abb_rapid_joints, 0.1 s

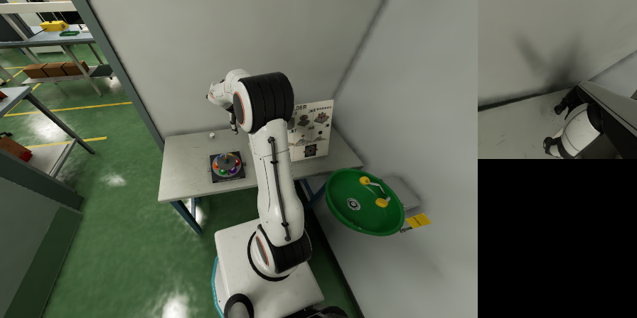R joints -4 29 93 -62 65 70, 689 -81 92, -11 -4 -99, 48 -88 -2, 40, tips 22 23 177, 22 106 178, 9 62 105, -14 57 94, -31 55 84. Torso joints 518. Base. Head -16 52. Camera 14 136 717, 58 -17 -79, -28 -96 0
MoveAbsJ [-3.6,28.8,92.9,-61.7,65.5,69.8], vmax, fine, tool0;
g_MoveTo 39.7;
Set_thumb [21.6,22.9,176.7];
Set_index [21.7,106.2,178.1];
Set_middle [8.9,61.8,105.5];
Set_ring [-13.8,56.7,93.9];
Set_little [-30.6,55.5,84.3];
Set_torso [518.1];
Set_base [0.0,0.0,0.0];
Set_head [-16.4,52.5];

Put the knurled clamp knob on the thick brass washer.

MoveAbsJ [1.1,31.4,89.7,-62.1,64.5,66.9], vmax, fine, tool0;
g_MoveTo 31.5;
Set_thumb [21.6,28.8,176.7];
Set_index [21.2,103.7,178.1];
Set_middle [8.9,62.2,105.5];
Set_ring [-13.8,56.8,94.1];
Set_little [-30.4,55.4,84.3];
Set_base [0.2,-0.1,0.0];
